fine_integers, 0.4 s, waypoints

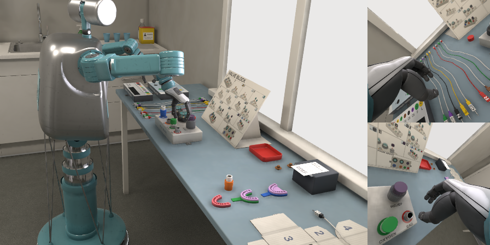R 444 -213 132, 0 0 -100, 59 -80 0, 36, tips 15 21 124, 24 73 126, 7 72 125. L 453 308 165, 0 0 -100, -100 0 0, 34, tips 15 -22 124, 24 -72 125, 6 -71 125. Base. Camera -139 -1689 716, 35 86 -36, 93 -36 3
44449,-21306,13194,-29816,-9816,14,3614,1506,2145,12417,2381,7281,12568,683,7237,12548,45295,30776,16516,22223,-22187,44,3398,1462,-2232,12408,2383,-7158,12505,634,-7102,12483,0,0,0

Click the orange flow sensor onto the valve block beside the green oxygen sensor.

45421,-36046,12401,-29845,-9821,22,3619,1478,2137,12418,2427,7345,12566,680,7306,12546,45264,30803,16483,22227,-22185,31,3406,1467,-2179,12397,2380,-7165,12502,587,-7053,12463,13,2,1
